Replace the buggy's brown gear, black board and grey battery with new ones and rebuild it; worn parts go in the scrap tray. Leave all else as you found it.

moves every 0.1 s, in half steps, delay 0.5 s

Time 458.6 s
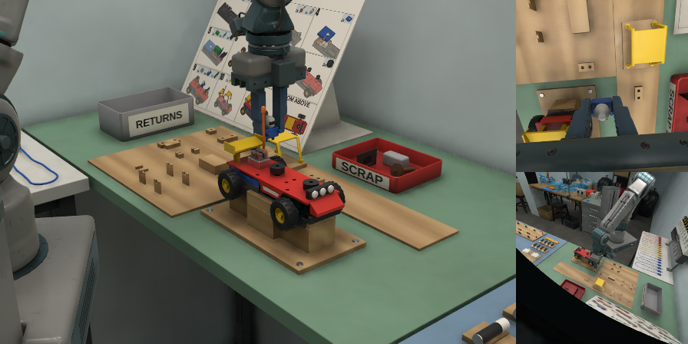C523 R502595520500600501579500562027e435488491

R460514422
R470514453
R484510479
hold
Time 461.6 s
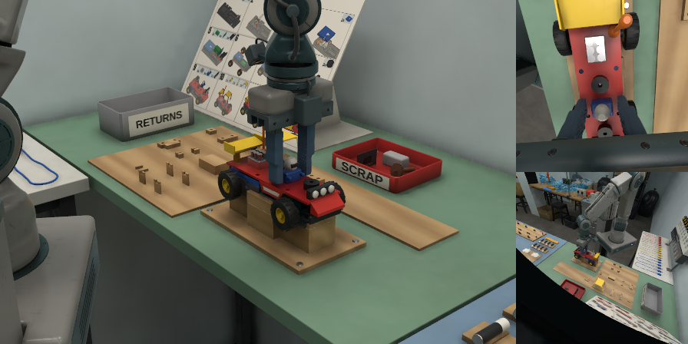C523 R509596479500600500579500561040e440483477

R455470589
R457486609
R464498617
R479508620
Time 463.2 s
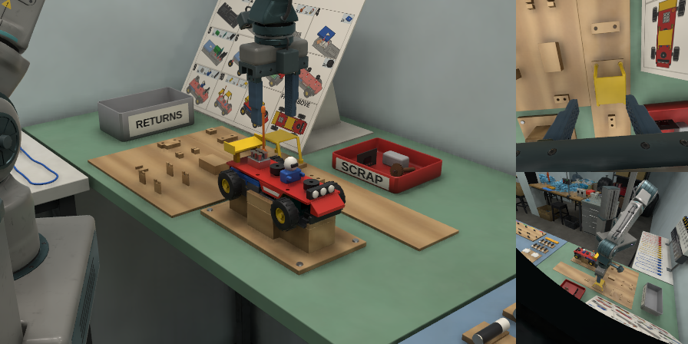C523 R504596541500600499579500562062e437497505

R500506500
R500518500
R500528498
R500530498
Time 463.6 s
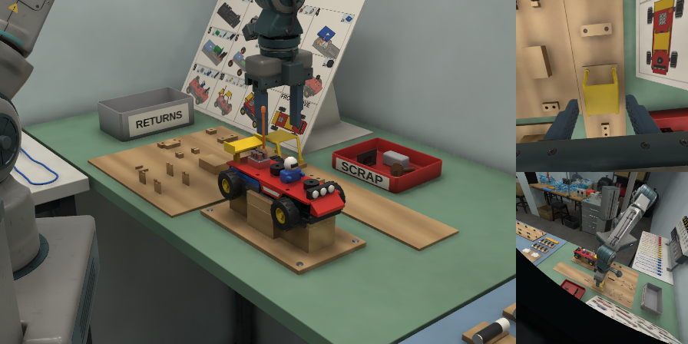C523 R506601544500600500579500562062e439500507

R500522500
hold
R500504500500500500460
R500500500500500500460
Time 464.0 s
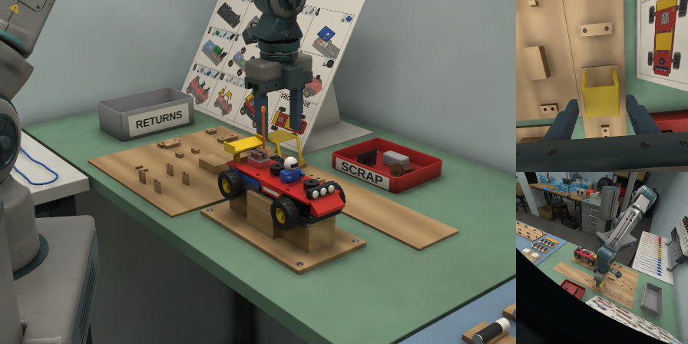C523 R506603544500600500579500562062e439501507

R500500500500500500460
R500500500500500500490
R500500500500500500490
R500498500500500500490
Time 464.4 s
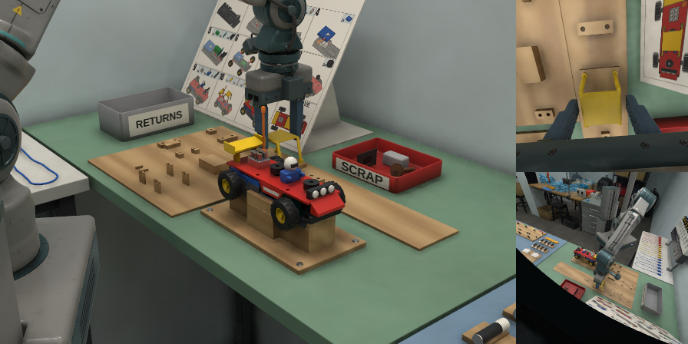C523 R507608544500600500579500562062e441502509

R500488500
R500472500
R508448490
R520426476
R533416451
R540420427
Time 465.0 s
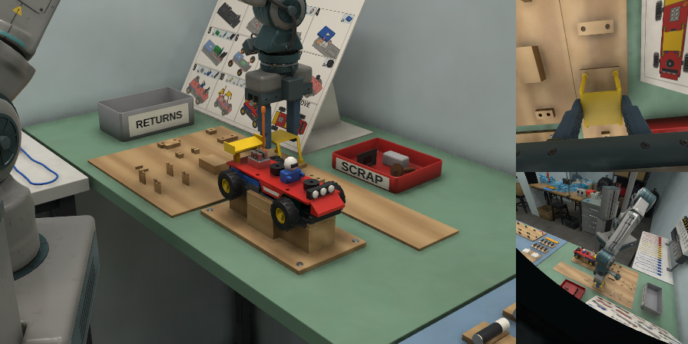C523 R506608544500600500578500562048e441502509

R542430406
R534438393
R520448386
R507456380
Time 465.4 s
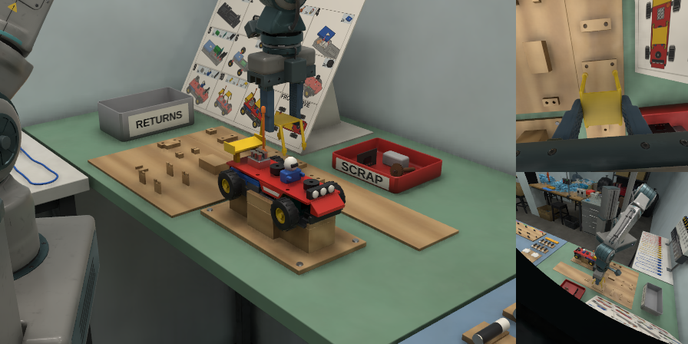C523 R508598542501600500578499562048e439498505

R492468377
R474480379
R461502387
R452528404
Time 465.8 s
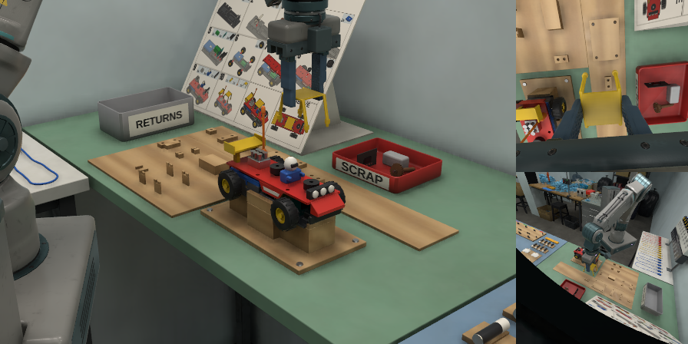C523 R517582523500600500578499562048e440491493

R460544433
R475546466
R491534487
R498516498
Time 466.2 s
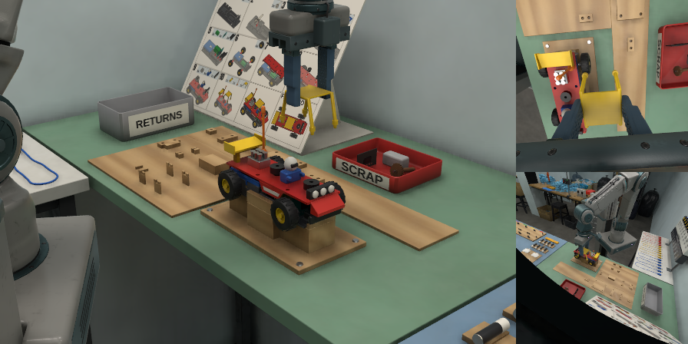C523 R515575497501600500579499562048e436482478

hold
R500500500
hold
R500508500
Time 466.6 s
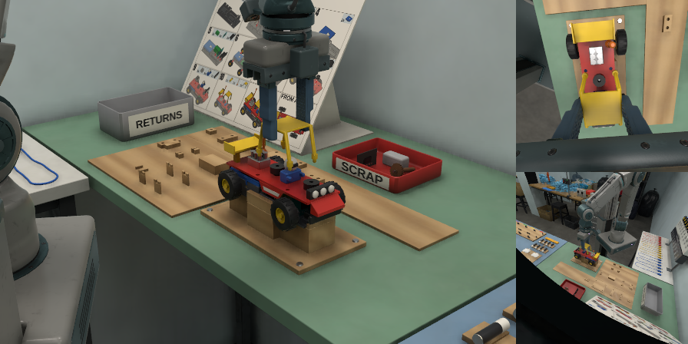C523 R507583482501600500579499562048e433479471

R500524500
R500528502
R500518502
R500510500
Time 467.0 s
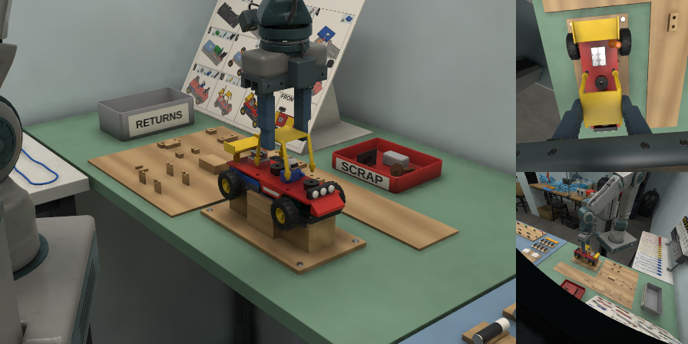C523 R507585482501600500578500562048e433479471

R500510500
R500510500
hold
R500506502
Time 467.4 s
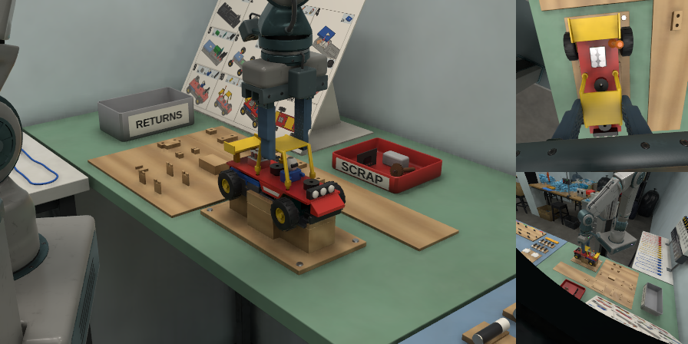C523 R507589482500600500579500562048e435480473

R500502502
R500500502
hold
hold
R500500500500502500514
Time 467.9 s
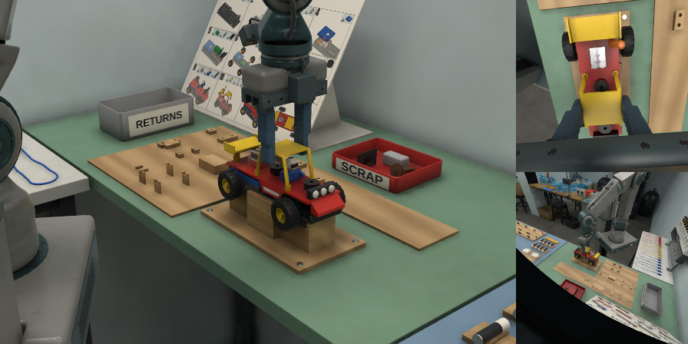C523 R507590482501600500579500562048e436480474

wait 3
R500490500
R500470500
R489440496
R471410489
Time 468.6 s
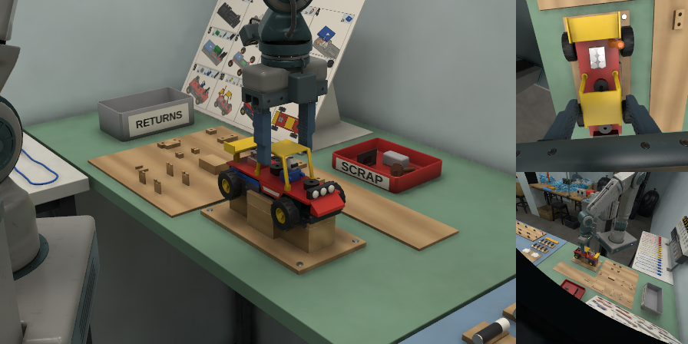C523 R507590482500600500579500561062e435481474

R454396483
R438400478
R436424476
R449456480
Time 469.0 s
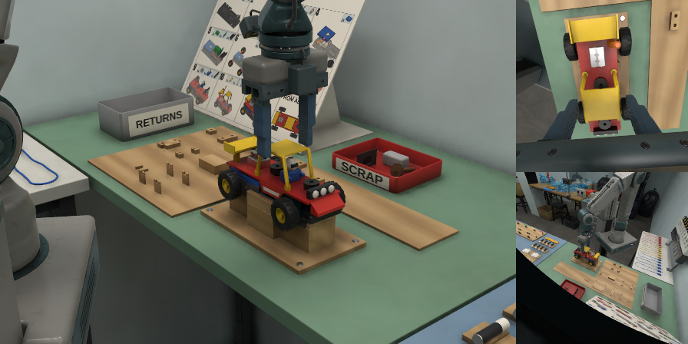C523 R507585482500600500579500561062e434480473

R469482488
R487496496
hold
hold
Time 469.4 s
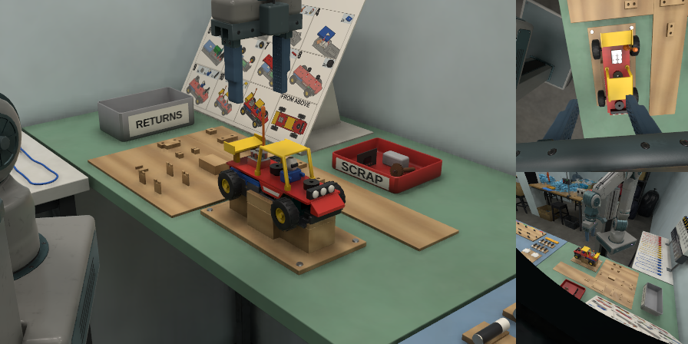C523 R498567479501600500579499561062e421474453

hold
hold
hold
hold
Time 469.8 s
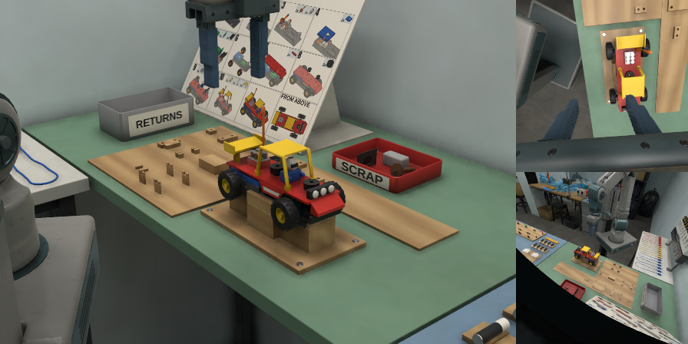C523 R491561476501600500579500561062e416474440

hold
hold
hold
hold
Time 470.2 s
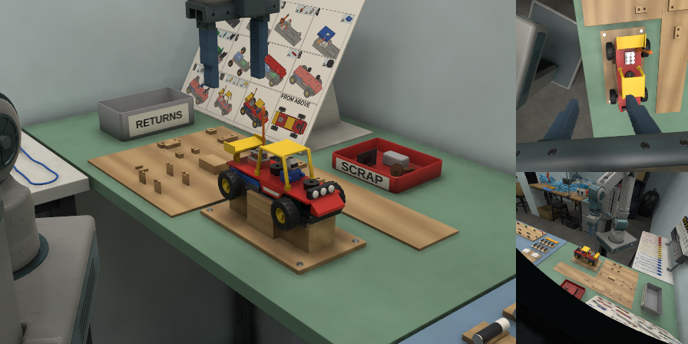C523 R491561476500600500579500561062e416474440

hold
hold
hold
hold
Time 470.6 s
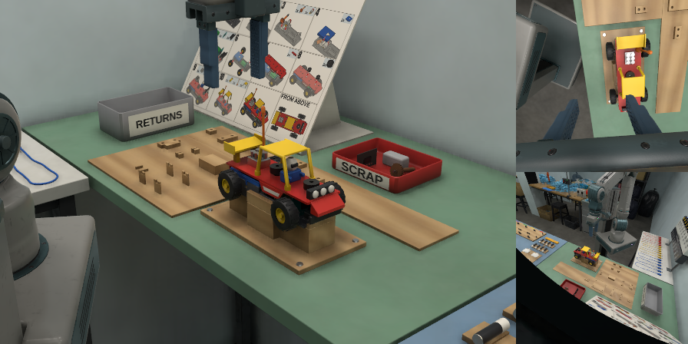C523 R491561476500600500579500561062e416474440

done
